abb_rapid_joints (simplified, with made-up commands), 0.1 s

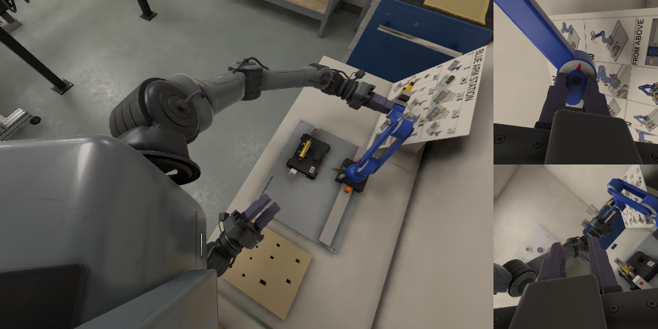R joints -49 -5 -40 118 -20 20 6, 233 145 993, 76 58 30, 61 -47 -64, 30. L joints 36 49 -35 49 -20 46 -63, 694 455 935, 82 -58 -1, 16 25 -96, 23. Torso joints 398. Base. Head 85 68. Camera 165 56 1505, 3 37 -93, 100 -9 0
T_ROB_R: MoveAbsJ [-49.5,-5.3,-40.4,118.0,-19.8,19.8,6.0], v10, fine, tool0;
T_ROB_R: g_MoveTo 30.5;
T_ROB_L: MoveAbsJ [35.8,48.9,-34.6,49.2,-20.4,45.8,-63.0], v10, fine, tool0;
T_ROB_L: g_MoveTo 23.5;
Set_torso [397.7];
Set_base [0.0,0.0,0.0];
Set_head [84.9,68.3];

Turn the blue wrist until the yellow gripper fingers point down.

T_ROB_L: MoveAbsJ [35.0,47.9,-31.5,48.8,-23.3,45.1,-56.3], v150, fine, tool0;
T_ROB_L: g_MoveTo 0.0;
Set_base [0.1,-0.1,0.0];
